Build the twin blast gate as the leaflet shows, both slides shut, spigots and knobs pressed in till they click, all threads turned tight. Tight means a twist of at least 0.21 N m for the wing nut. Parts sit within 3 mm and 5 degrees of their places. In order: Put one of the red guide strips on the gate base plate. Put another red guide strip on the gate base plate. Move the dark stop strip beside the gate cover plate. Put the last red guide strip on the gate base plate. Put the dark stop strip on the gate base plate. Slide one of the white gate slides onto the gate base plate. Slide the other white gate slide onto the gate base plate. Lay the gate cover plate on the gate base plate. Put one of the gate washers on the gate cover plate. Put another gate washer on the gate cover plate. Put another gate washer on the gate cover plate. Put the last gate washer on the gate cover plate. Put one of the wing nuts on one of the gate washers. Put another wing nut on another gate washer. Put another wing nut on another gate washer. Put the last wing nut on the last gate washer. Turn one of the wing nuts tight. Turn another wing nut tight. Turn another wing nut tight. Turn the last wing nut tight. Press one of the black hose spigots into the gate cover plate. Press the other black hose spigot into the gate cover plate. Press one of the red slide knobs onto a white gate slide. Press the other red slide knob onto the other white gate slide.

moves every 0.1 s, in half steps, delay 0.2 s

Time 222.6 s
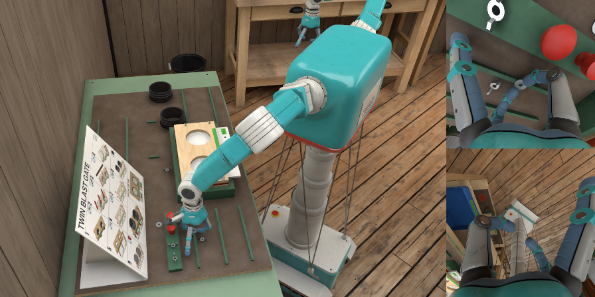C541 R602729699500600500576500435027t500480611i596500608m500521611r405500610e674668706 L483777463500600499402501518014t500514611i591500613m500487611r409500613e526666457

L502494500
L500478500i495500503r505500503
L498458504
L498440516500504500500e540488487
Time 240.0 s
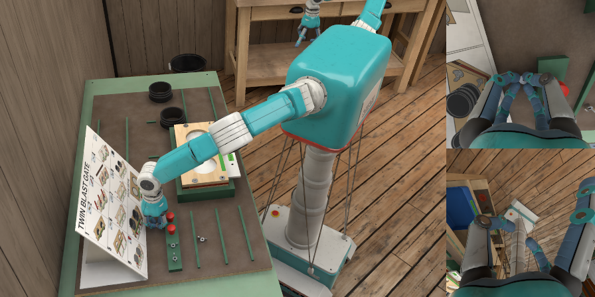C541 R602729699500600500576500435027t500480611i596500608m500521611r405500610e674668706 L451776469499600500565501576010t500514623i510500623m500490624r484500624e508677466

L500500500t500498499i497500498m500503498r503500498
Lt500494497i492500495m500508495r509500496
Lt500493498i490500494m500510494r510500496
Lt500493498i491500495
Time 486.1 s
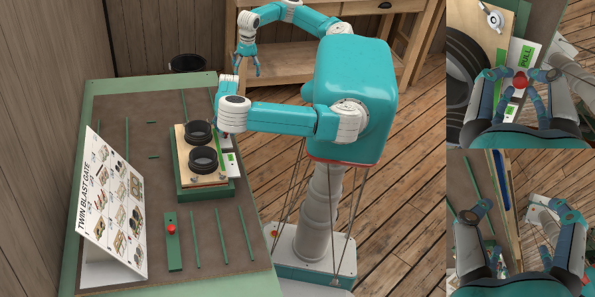C541 R529733642500600500575500434111t500438623i562500623m500562623r438500623e577691695 L508758566497600499536501593034t500524623i524500623m500476623r476500623e512684497

L481442448500482498500t500501500
L471448426500476498500
L465460411500470500500
L461472403500468500500
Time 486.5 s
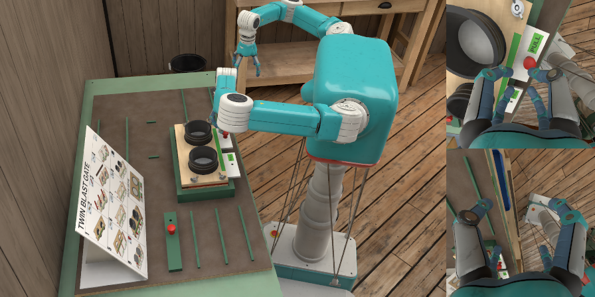C541 R529733642500600500575500434111t500438623i562500623m500562623r438500623e577691695 L505746559498600500527501596036t500525623i525500623m500475623r475500623e512678491

L461478401500468500500
L462482399500468500500
L460486399500466500500
L460492399500466498500e529490430
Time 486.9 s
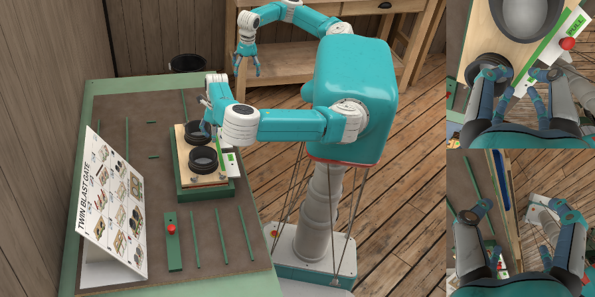C541 R529733642500600500575500434111t500438623i562500623m500562623r438500623e577691695 L496741538498600499504501600037t500525623i525500623m500475623r475500623e515674472

L460494399498466498500
L460496399498466500500
L462500399500466500500
L462502399500468500500
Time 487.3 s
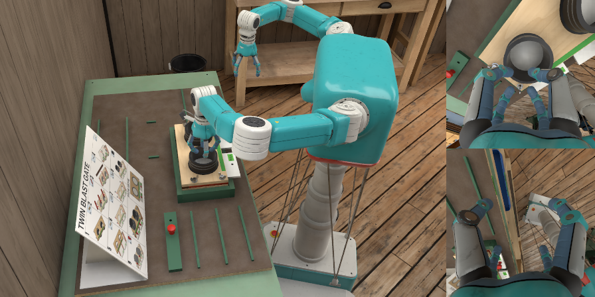C541 R529733642500600500575500434111t500438623i562500623m500562623r438500623e577691695 L488740517499600499479501598037t500525623i525500623m500475623r475500623e522672457

L460504399500468500500
L459508401500468500500
L459512401500466500500
L461516401498466500500
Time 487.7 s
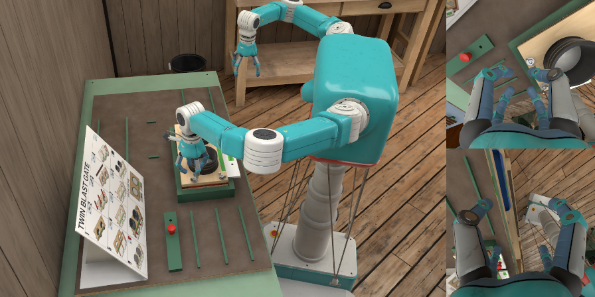C541 R529733642500600500575500434111t500438623i562500623m500562623r438500623e577691695 L479741495500600499456501590037t500525623i525500623m500475623r475500623e528673446

L463522403498468500500e512508484
L463530407500470500500
L467536417500474500500
L475544434500478500500
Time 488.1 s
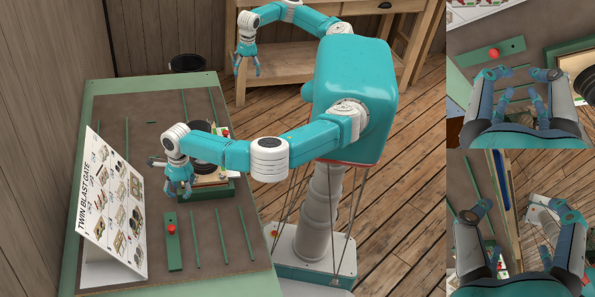C541 R529733642500600500575500434111t500438623i562500623m500562623r438500623e577691695 L471745474501600499435501576037t500525623i525500623m500475623r475500623e532675441

L483546452500484502500
L488544470500490502500
L494540484
L498530494498498500500
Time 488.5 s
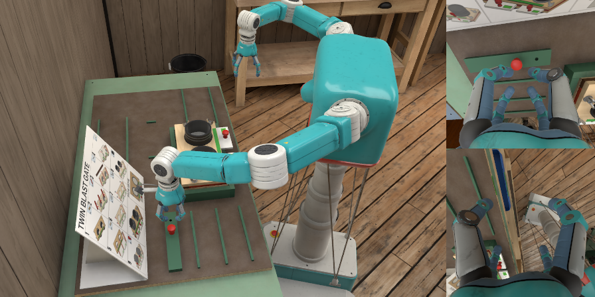C541 R529733642500600500575500434111t500438623i562500623m500562623r438500623e577691695 L466755461501600499425501566037t500525623i525500623m500475623r475500623e532681440

L502520498
L502508500500500500500
hold
hold
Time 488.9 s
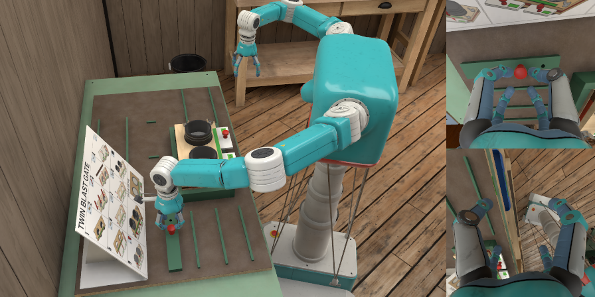C541 R529733642500600500575500434111t500438623i562500623m500562623r438500623e577691695 L465762460501600499424502565037t500525623i525500623m500475623r475500623e531684441

L502504498
L502512498
L502516498
L500516500
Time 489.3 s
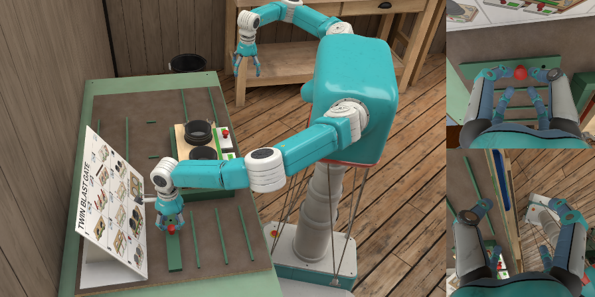C541 R529733642500600500575500434111t500438623i562500623m500562623r438500623e577691695 L465763460501600499424501565037t500525623i525500623m500475623r475500623e530685441

L500514500
L502512500
L502510498
L502508498
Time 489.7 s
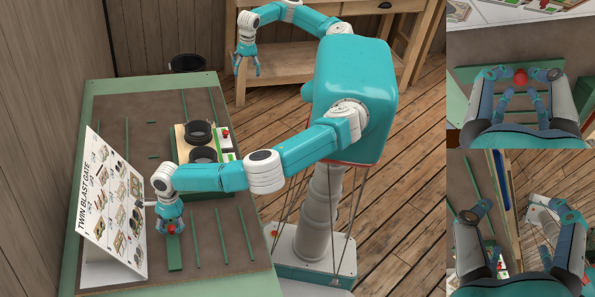C541 R529733642500600500575500434111t500438623i562500623m500562623r438500623e577691695 L465766459501600499424501565037t500525623i525500623m500475623r475500623e530687442

hold
hold
hold
Lt500495500i495500500m500504500r504500500
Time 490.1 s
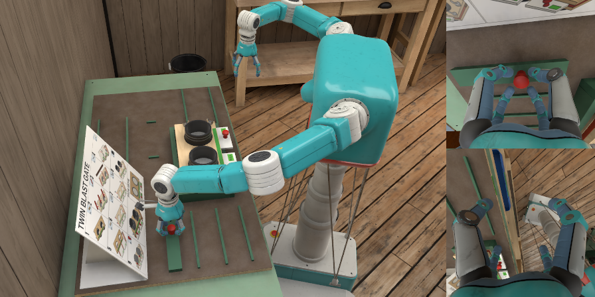C541 R529733642500600500575500434111t500438623i562500623m500562623r438500623e577691695 L465768459501600499424502565037t500525623i525500623m500475623r475500623e530688442

hold
Lt500495500i495500500m500504500r504500500
Lt500495500i495500500m500504500r505500500
Lt500495500i495500500m500504500
Lt500495500i495500500m500504500r505500500
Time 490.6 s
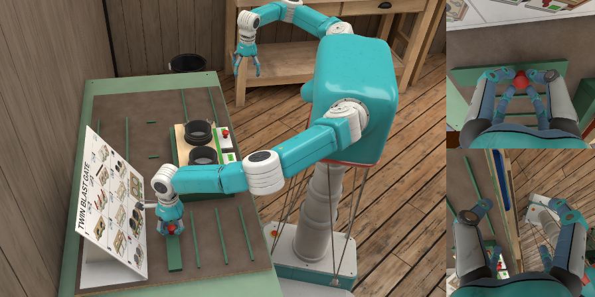C541 R529733642500600500575500434111t500438623i562500623m500562623r438500623e577691695 L465768459501600499424501565028t500520623i520500623m500479623r478500623e530688442

Lt500499500i497500500m500502500r505500500
Lt500494497i492500496m500508497r508500497
L502498500t500483490i477500486m500523487r522500487
Lt500476484i467500476m500532477r532500477
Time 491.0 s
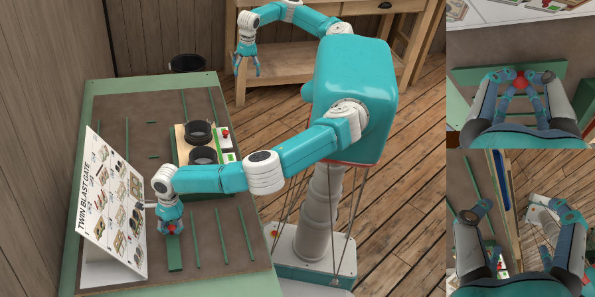C541 R529733642500600500575500434111t500438623i562500623m500562623r438500623e577691695 L465768459501600499424501565024t500518624i518500624m500481624r481500624e530688442

Lt500481489i473500483m500527483r526500483
Lm500526484
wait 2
L502480500
L504462502
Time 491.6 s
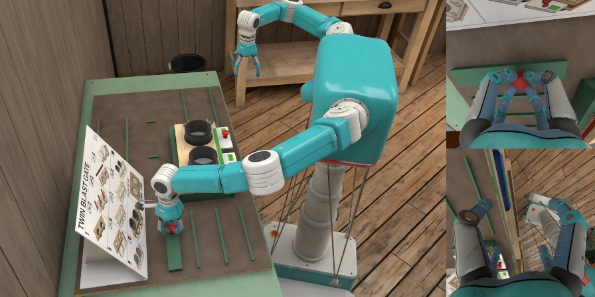C541 R529733642500600500575500434111t500438623i562500623m500562623r438500623e577691695 L465768459501600499424501565020t500516623i516500622m500483622r483500623e530688442

L510444506500504502500
L520434512500508500500
L540428527500516500500
L559434541500524500500
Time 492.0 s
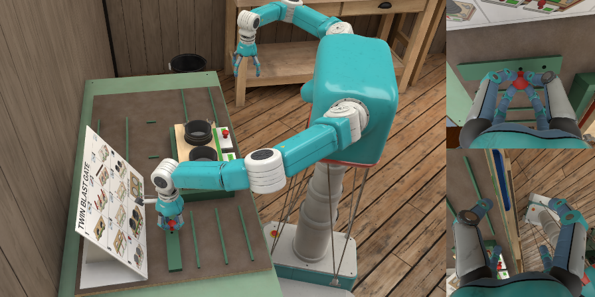C541 R529733642500600500575500434111t500438623i562500623m500562623r438500623e577691695 L466762460500600499425501566020t500516623i516500622m500483622r483500623e531684440

L573444551500530500500
L579456559500534498500t500479487i471500480m500529481r529500480e528462482
L579468565500536498500t500477485i468500477m500532478r531500477e520474488
L579476571500536498500t500475483i465500473m500534474r534500473e512484494
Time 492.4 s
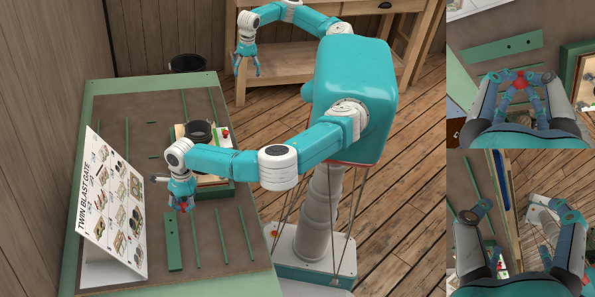C541 R529733642500600500575500434111t500438623i562500623m500562623r438500623e577691695 L477748468500600499436501577020t500516623i516500622m500483622r483500623e538676434

L577484575500536498500t500477485i468500476m500532477r531500477e502488502
L571488581500538498500t500476484i467500475m500533476r532500476
L563494587500538498500t500481489i473500482m500527483r526500483
L557498591500538498500t500482489i474500483m500525484r525500484
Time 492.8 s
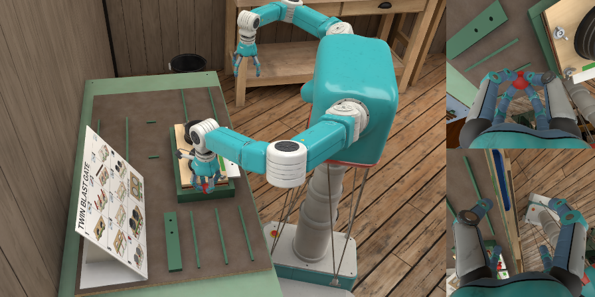C541 R529733642500600500575500434111t500438623i562500623m500562623r438500623e577691695 L493743483500600498459502591019t500515622i516500622m500483622r483500622e541671433

L551502595500538500500
L543506595500536500500
L537510593500534498500e447508563
L533516589500532498500e449510569
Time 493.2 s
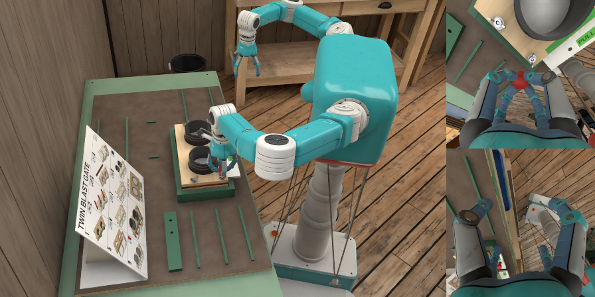C541 R529733642500600500575500434111t500438623i562500623m500562623r438500623e577691695 L505743503500600497487503599020t500516622i516500622m500483622r483500622e533672440

L525520576500528500500
L521524562500522500500
L515528544502516500500
L510530528502510500500
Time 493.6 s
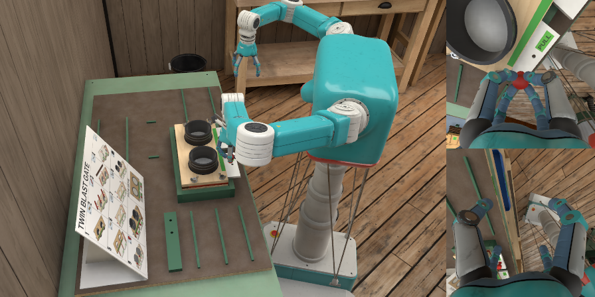C541 R529733642500600500575500434111t500438623i562500623m500562623r438500623e577691695 L512747522500600497511503599020t500516622i516500622m500483622r483500622e523674454

L504524514500506500500
L504516506
L502508502
hold
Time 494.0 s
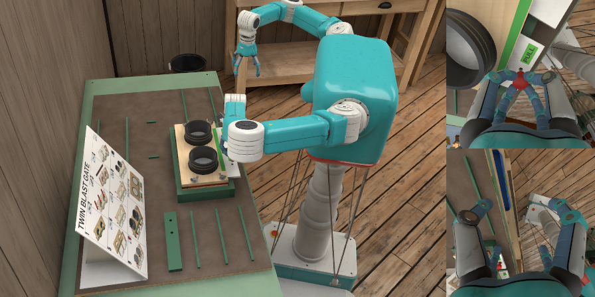C541 R529733642500600500575500434111t500438623i562500623m500562623r438500623e577691695 L514753529500600497520503598020t500516622i516500622m500483622r483500622e518679461

hold
L502496498
L502496498500500502500
L502498498
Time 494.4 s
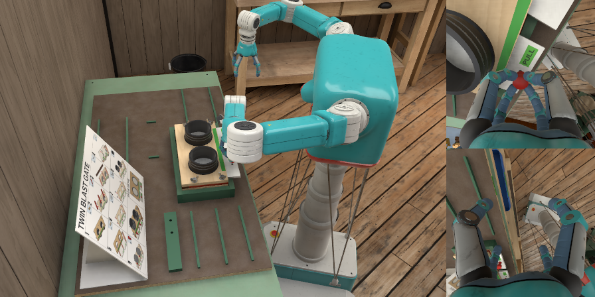C541 R529733642500600500575500434111t500438623i562500623m500562623r438500623e577691695 L514755529500600497520503598020t500516622i516500622m500483622r483500622e518680462

L500500498502500502500
L500502498
L502504498500500502500
L502506498
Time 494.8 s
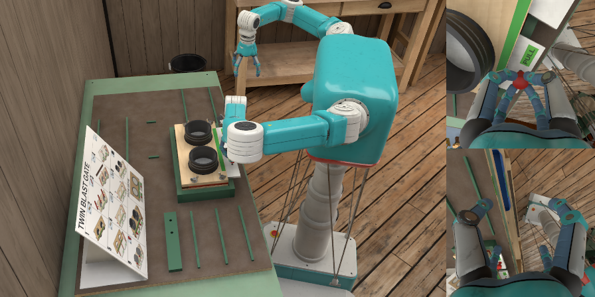C541 R529733642500600500575500434111t500438623i562500623m500562623r438500623e577691695 L514755529499600497520503598020t500516622i516500622m500483622r483500622e518680461

L502506500
L502506500
L502508500
L502508498
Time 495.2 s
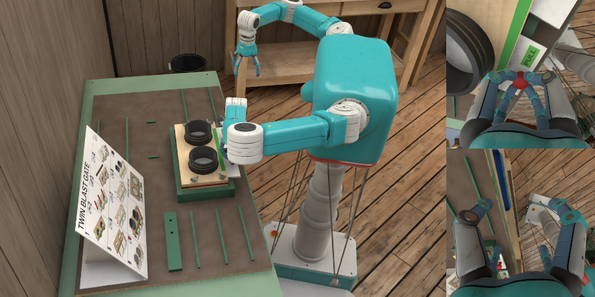C541 R529733642500600500575500434111t500438623i562500623m500562623r438500623e577691695 L514757529498600497520503598020t500516622i516500622m500483622r483500622e518681461

L500508498
L500510498t500481489i473500482m501527483r527500482
L500512498t500479487i470500479m501530480r530500479
L500516498t500476484i467500475m501533476r533500475
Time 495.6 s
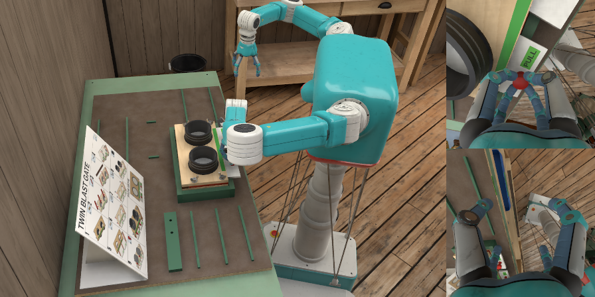C541 R529733642500600500575500434111t500438623i562500623m500562623r438500623e577691695 L514758529498600498520503598020t500516622i516500622m500483622r483500622e518682461

L502518498t500475483i466500473m501534474r534500474
L500498500500500500500m500534475
L500498498
hold
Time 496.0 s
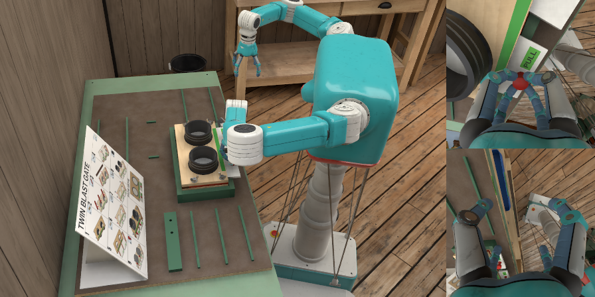C541 R530733642500600500575500434111t500438623i562500623m500562623r438500623e577691695 L514759529498600498520503598019t500515622i516500622m500483622r483500622e518682462

hold
hold
hold
hold
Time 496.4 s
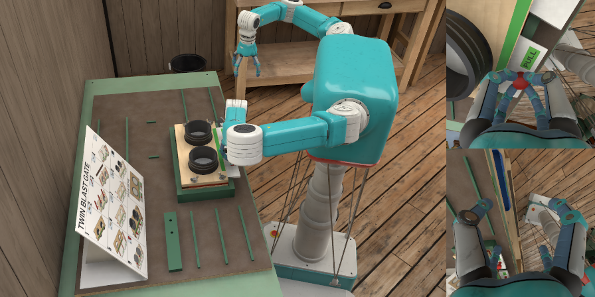C541 R529733642500600500575500434111t500438623i562500623m500562623r438500623e577691695 L514758529498600498520503598019t500515622i516500622m500483622r483500622e518682461

L500494498
L500490498
hold
L500494498500500500500t500477485i468500477m500531478r531500478
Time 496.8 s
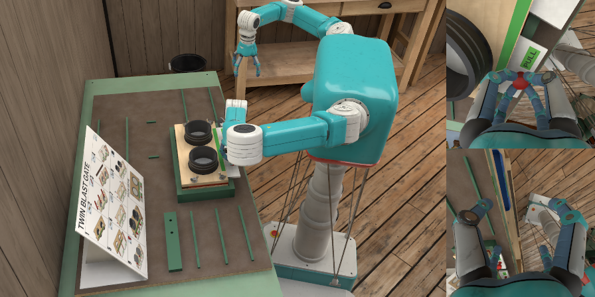C541 R529733642500600500575500434111t500438623i562500623m500562623r438500623e577691695 L514758529498600498520503598019t500515622i516500622m500483622r483500622e518682461

Lt500476484i467500475m500533476r532500476
Lt500475483i466500474m500534475r534500475
L502498500i466500473
hold
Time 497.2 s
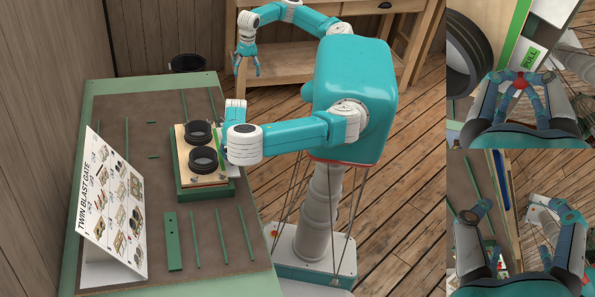C541 R529733642500600500575500434111t500438623i562500623m500562623r438500623e577691695 L513758528499600498520503598019t500515622i516500622m500483622r483500622e518682461

hold
hold
Lt500478486i469500478m500530479r530500479
L500494500t500490495i486500493m500514493r514500493
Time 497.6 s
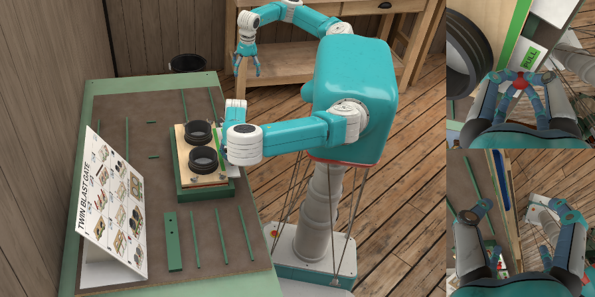C541 R529733642500600500575500434111t500438623i562500623m500562623r438500623e577691695 L514758528498600498520503598019t500515622i516500622m500483622r483500622e518682461

L500492500t500501500i501500500m500500501r500500501
Lt500502500i502500500m500498500r499500500
Lt500503500i502500500m500497500r498500500
Lt500503499i503500499m500497499r497500499
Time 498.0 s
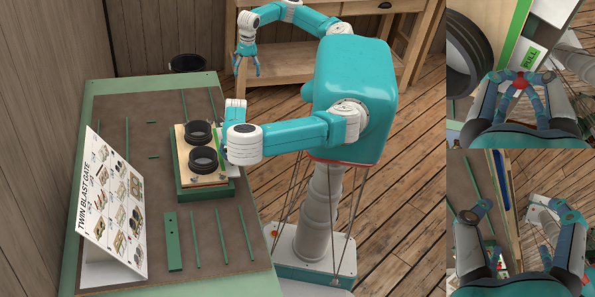C541 R529733642500600500575500434111t500438623i562500623m500562623r438500623e577691695 L513758529499600498520503598021t500516623i517500623m500482622r482500623e518682461

Lt500505500i505500500m500495500r495500500
Lm500497500r495500500
Lm500498501r497500501
hold
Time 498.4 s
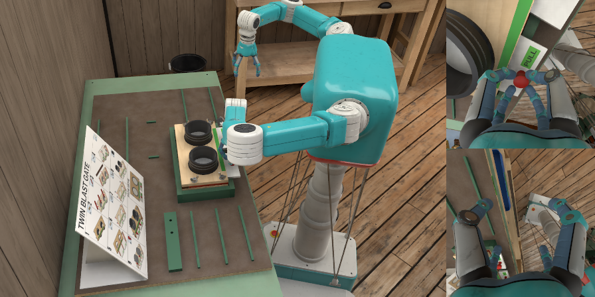C541 R529733642500600500575500434111t500438623i562500623m500562623r438500623e577691695 L513757529498600498520503598029t500521622i520500622m500478622r479500622e518681461

Lt500501500i501500500
hold
hold
L502478498t500507500i507500500m500493500r494500500
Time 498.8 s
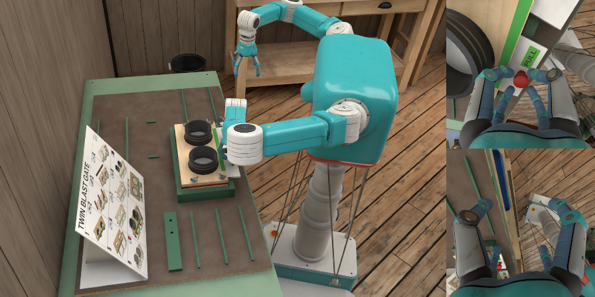C541 R529733642500600500575500434111t500438623i562500623m500562623r438500623e577691695 L513757529498600498520503598034t500523623i523500623m500476623r476500623e518681461

L502456498t500511500i511500500m500489500r490500500
L502436492500498500500
L504426482500496500500
L507422460500492500500
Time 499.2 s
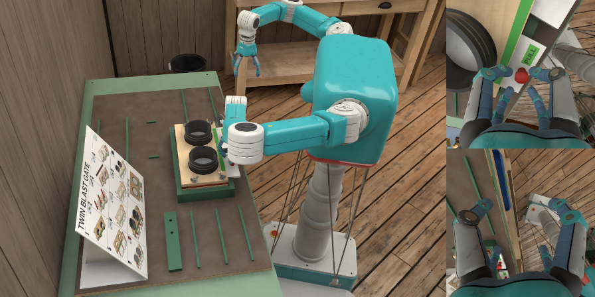C541 R529733642500600500575500434111t500438623i562500623m500562623r438500623e577691695 L513753528498600498520503598044t500529623i528500623m500472623r472500623e519679460

L507426440500490498500
L509436422500486498500
L511452412500484500500
L509464404500482500500
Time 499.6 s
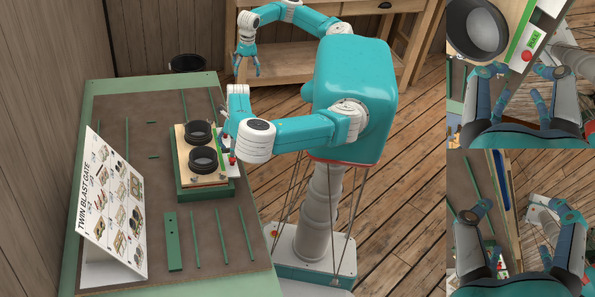C541 R529733642500600500575500434111t500438623i562500623m500562623r438500623e577691695 L514738521499600498514502599056t500535623i534500623m500465623r466500623e525670451

L510472400500482500500e585482423
L510480398500482498500e589486431
L512486398500482498500e591492439
L511492404500482500500
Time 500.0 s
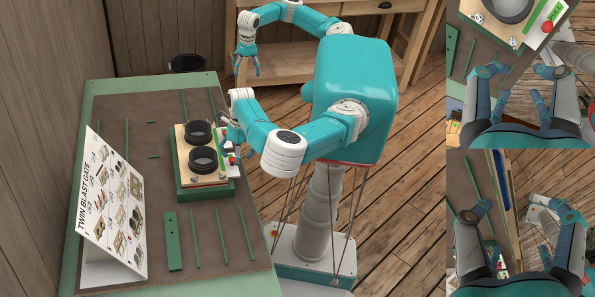C541 R529733642500600500575500434111t500438623i562500623m500562623r438500623e577691695 L516730501499600498502502600056t500535623i534500623m500465623r466500623e542666434

L509496410498484500500
L507498422498486500500
L505500432500488500500
L505502444500490500500
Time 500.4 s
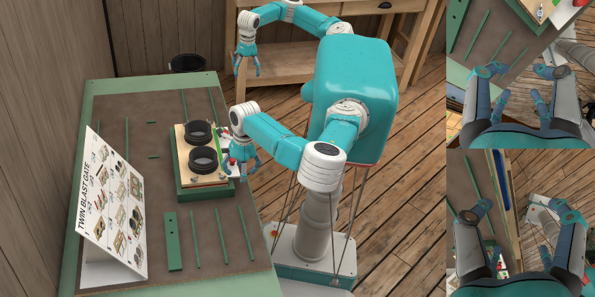C541 R529733642500600500575500434111t500438623i562500623m500562623r438500623e577691695 L519728480500600499489501599056t500535623i534500623m500465623r466500623e561665423

L507504456500492500500
L504504470500494500500
L502504482
L500502490
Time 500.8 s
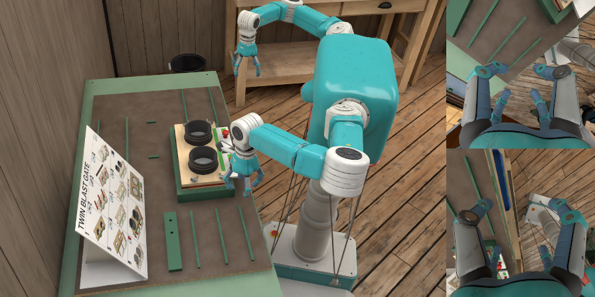C541 R529733642500600500575500434111t500438623i562500623m500562623r438500623e577691695 L520729468500600499481501598056t500535623i534500623m500465623r466500623e572664419

hold
hold
hold
hold
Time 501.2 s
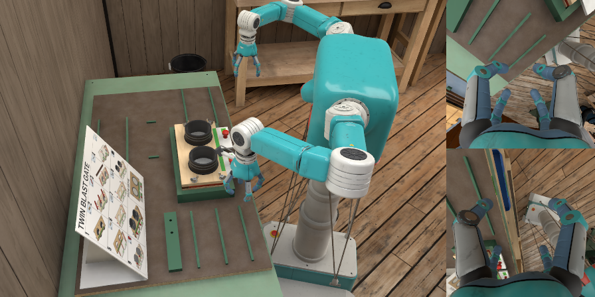C541 R529733642500600500575500434111t500438623i562500623m500562623r438500623e577691695 L520730465500600499480501598056t500535623i534500623m500465623r466500623e574664419

hold
hold
hold
hold
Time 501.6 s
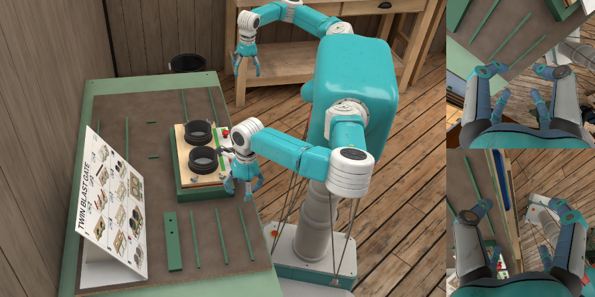C541 R529733642500600500575500434111t500438623i562500623m500562623r438500623e577691695 L520730465500600499480501598056t500535623i534500623m500465623r466500623e574664419

hold
hold
hold
hold
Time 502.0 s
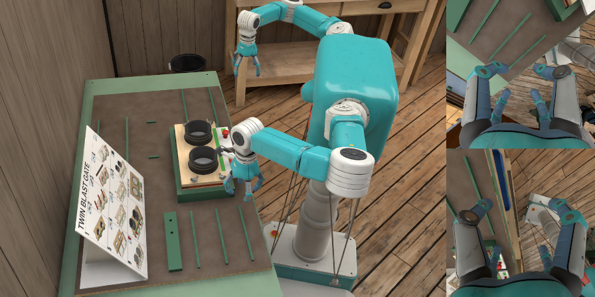C541 R529733642500600500575500434111t500438623i562500623m500562623r438500623e577691695 L520730465500600499480501598056t500535623i534500623m500465623r466500623e574664419

done
